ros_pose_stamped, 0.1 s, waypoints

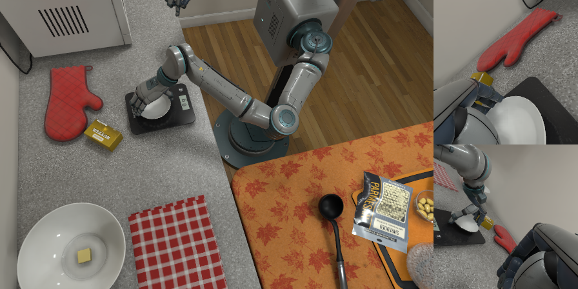R 458 -70 171, 29 19 -94, 78 52 35, 0, tips 21 45 80, 18 50 119, 6 37 88, -9 31 78, -20 32 71. L 619 176 45, 1 1 -100, -100 1 -1, 93, tips 14 18 118, 22 -105 118, 4 -106 122, -13 -104 119, -28 -97 101. Camera 635 724 849, -20 -38 -90, -95 31 8
right_pose: {position: {x: 0.4576, y: -0.0696, z: 0.1714}, orientation: {x: 0.466, y: 0.867, z: 0.155, w: 0.084}}
right_gripper: {position: 0.0000}
right_thumb: {thumb_x: 0.0215, thumb_y: 0.0451, thumb_z: 0.0797}
right_index: {index_x: 0.0176, index_y: 0.0502, index_z: 0.1194}
right_middle: {middle_x: 0.0061, middle_y: 0.0367, middle_z: 0.0876}
right_ring: {ring_x: -0.0089, ring_y: 0.0311, ring_z: 0.0778}
right_little: {little_x: -0.0199, little_y: 0.0320, little_z: 0.0709}
left_pose: {position: {x: 0.6194, y: 0.1760, z: 0.0449}, orientation: {x: -0.705, y: 0.709, z: 0.002, w: 0.006}}
left_gripper: {position: 0.0931}
left_thumb: {thumb_x: 0.0145, thumb_y: 0.0183, thumb_z: 0.1177}
left_index: {index_x: 0.0216, index_y: -0.1048, index_z: 0.1184}
left_middle: {middle_x: 0.0040, middle_y: -0.1058, middle_z: 0.1222}
left_ring: {ring_x: -0.0125, ring_y: -0.1044, ring_z: 0.1193}
left_little: {little_x: -0.0285, little_y: -0.0970, little_z: 0.1008}

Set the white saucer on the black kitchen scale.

right_pose: {position: {x: 0.4583, y: -0.0695, z: 0.1717}, orientation: {x: 0.469, y: 0.866, z: 0.153, w: 0.084}}
right_gripper: {position: 0.0009}
right_thumb: {thumb_x: 0.0208, thumb_y: 0.0446, thumb_z: 0.0796}
right_index: {index_x: 0.0174, index_y: 0.0503, index_z: 0.1195}
right_middle: {middle_x: 0.0065, middle_y: 0.0361, middle_z: 0.0868}
right_ring: {ring_x: -0.0090, ring_y: 0.0308, ring_z: 0.0786}
right_little: {little_x: -0.0196, little_y: 0.0325, little_z: 0.0714}
left_pose: {position: {x: 0.6213, y: 0.1753, z: 0.0369}, orientation: {x: -0.705, y: 0.709, z: 0.001, w: 0.006}}
left_thumb: {thumb_x: 0.0135, thumb_y: 0.0148, thumb_z: 0.1187}
left_index: {index_x: 0.0207, index_y: -0.0987, index_z: 0.1201}
left_middle: {middle_x: 0.0040, middle_y: -0.1028, middle_z: 0.1229}
left_ring: {ring_x: -0.0125, ring_y: -0.1047, ring_z: 0.1196}
